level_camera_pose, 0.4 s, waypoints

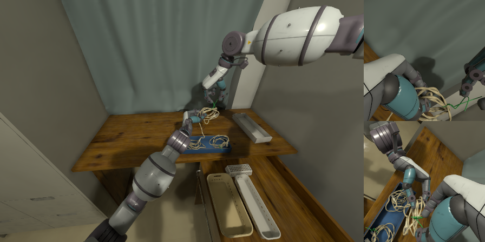R 176 279 588, 33 92 19, -94 32 8, 13, tips 22 34 153, 23 81 155, 9 55 93. L 124 377 592, 87 5 49, 49 0 -87, 0, tips 23 -51 151, 29 -69 153, 6 -70 153. Base. Head 0 36. Camera 751, 0 58 81, 100 0 0
R544570397533592519406532508013t500500500i500500500m500500500 L531594398587505549549500413000t500500500i500500500m500500500 B500500500 E500500

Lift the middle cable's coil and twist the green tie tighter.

R543573397533592519406532508008t500501500i500494500 Lt502479491i500515494m500506497
